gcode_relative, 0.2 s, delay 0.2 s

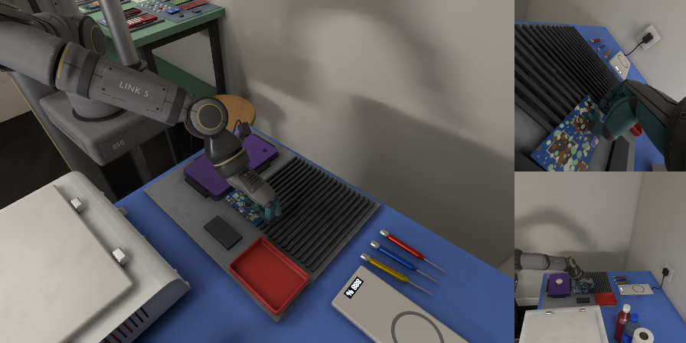R 565 31 18, 0 0 -100, 100 -1 0, 6, tips 15 26 91, 15 53 92, 5 37 62. Base. Camera 807 -229 501, -48 51 -71, 75 67 -3

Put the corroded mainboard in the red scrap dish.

G91 G1 X0.0 Y0.0 Z0.0 A0.0 B0.0 C0.0 S0.0
M100 (thumb) 0.0 3.7 0.0
M100 (index) 1.1 -3.6 0.0
